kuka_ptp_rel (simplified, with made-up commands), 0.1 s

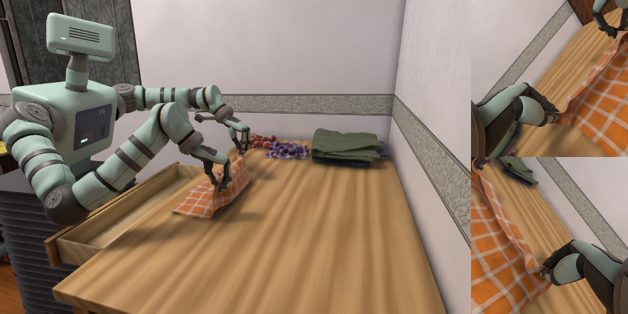R joints 62 41 -13 101 76 -114 64, 645 -218 859, 3 1 -100, 99 13 3, 0, tips 14 35 104, 18 46 106, 5 43 105. L joints 97 43 -63 93 73 -80 79, 660 15 881, 15 -6 -99, -94 31 -16, 0, tips 12 -36 105, 18 -41 105, 3 -37 105. Torso joints 115. Base. Camera 843 -876 1160, -22 93 -31, 98 21 -4

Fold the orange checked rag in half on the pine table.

R: PTP_REL {A1 -0.81, A2 0.47, A3 0.11, A4 1.74, A5 0.76, A6 -0.62, A7 0.79}
L: PTP_REL {A1 -0.90, A2 0.80, A3 0.01, A4 2.89, A5 -1.83, A6 -0.39, A7 2.20}
